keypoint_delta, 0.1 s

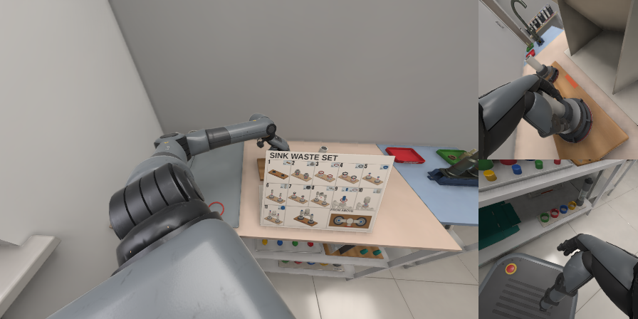R 153 987 -50, -52 85 9, 78 43 46, 96, tips 17 -13 122, 29 106 123, 6 107 125, -18 107 121. L 188 561 549, 1 100 1, -100 1 5, 40, tips 18 -18 123, 26 -74 125, 6 -75 124, -14 -43 56. Base. Head 54 46. Camera 1465, 0 72 70, 100 0 0

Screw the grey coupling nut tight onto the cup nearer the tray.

R501500500499500500499500500t500500500i500500500m500500500r500500500 L502503501515499500485499500t503454482i498524493m500522492r500500500 B500500500 E499500
